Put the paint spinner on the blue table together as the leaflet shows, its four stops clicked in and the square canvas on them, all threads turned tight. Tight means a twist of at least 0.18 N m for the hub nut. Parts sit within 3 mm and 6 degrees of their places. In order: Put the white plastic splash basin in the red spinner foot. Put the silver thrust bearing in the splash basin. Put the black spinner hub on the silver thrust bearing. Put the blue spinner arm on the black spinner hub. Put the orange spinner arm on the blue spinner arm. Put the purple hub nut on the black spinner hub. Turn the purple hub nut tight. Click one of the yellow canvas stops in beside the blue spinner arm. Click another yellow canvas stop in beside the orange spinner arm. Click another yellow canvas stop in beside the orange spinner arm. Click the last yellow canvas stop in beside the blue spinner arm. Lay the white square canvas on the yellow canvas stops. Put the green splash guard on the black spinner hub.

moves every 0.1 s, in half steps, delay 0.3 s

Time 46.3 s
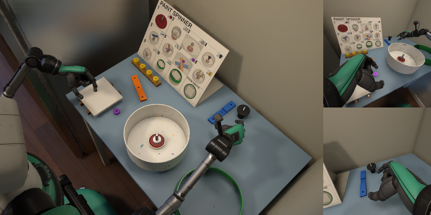C558 R567751386487570571598499519046t515505624i515588625m506544574r490540566l479539560e492734286 L432727406538576448419500442027t515482624i515424626m506456574r490460566l479461560e337744385

L505502505500500500500 B524500500
B530500500
B534500500
B536499500
B535499500
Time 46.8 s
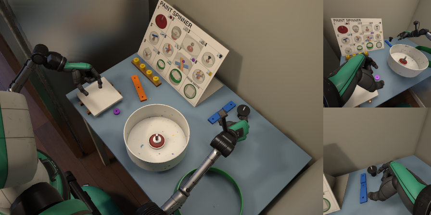C558 R575751393487570571598499519046t515505624i515588625m506544574r490540566l479539560e500735293 L440727412538577448419500442027t515482624i515424626m506456574r490460566l479461560e344744391

B533500500
B528500500
B522500500
B514500500
hold
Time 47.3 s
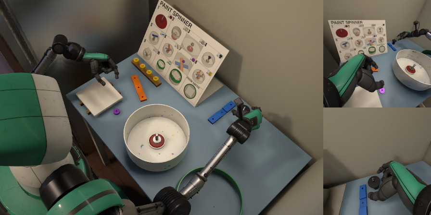C558 R589751405486570570598500519046t515505624i515588625m506544574r490540566l479539560e514734304 L454728424538576448419500442027t515482624i515424626m506456574r490460566l479461560e358744403

L495498495
hold
hold
hold
hold
